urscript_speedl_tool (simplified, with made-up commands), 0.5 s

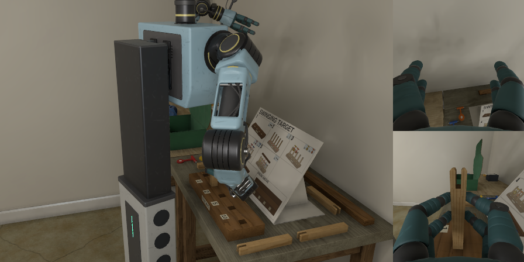R 64 526 1190, -35 0 94, 94 -1 35, 15, tips 19 -15 130, 19 16 131, -19 15 131, -19 -16 130. L 225 102 1585, 91 41 7, 11 -9 -99, 112, tips 19 66 131, 19 -66 131, -19 -66 131, -19 66 131. Base. Camera 669, 0 33 94, 100 0 0

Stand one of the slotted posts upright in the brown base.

right: speedl(in_tool([-0.054, 0.000, 0.000, 0.00, 0.00, -0.01]), a=5)
right: rq_move(255)
right: set_thumb([0.000, 0.000, 0.000])
right: set_index([0.000, 0.000, 0.000])
right: set_middle([0.000, 0.000, 0.000])
right: set_ring([0.000, 0.000, 0.000])
left: speedl(in_tool([0.000, 0.000, -0.001, 0.00, 0.00, 0.00]), a=5)
left: rq_move(0)
left: set_thumb([0.000, 0.000, 0.000])
left: set_index([0.000, 0.000, 0.000])
left: set_middle([0.000, 0.000, 0.000])
left: set_ring([0.000, 0.000, 0.000])
set_base([0.000, 0.000, 0.000])
